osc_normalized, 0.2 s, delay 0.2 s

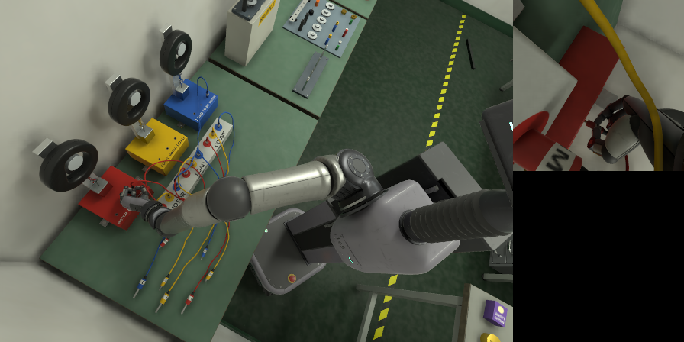R 539 -459 87, -23 -89 -40, 96 -28 7, 0, tips 11 30 90, 15 46 93, 6 38 53, -9 36 47. Base. Camera 428 -128 891, -31 -24 -92, -86 48 17

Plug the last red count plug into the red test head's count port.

[0.007, -0.003, 0.033, 0.000, 0.000, 0.000, 1.00, 0.000, 0.004, -0.007, 0.003, -0.005, -0.009, 0.000, 0.000, 0.000, 0.000, 0.000, 0.000, 0.000, 0.000, 0.000]
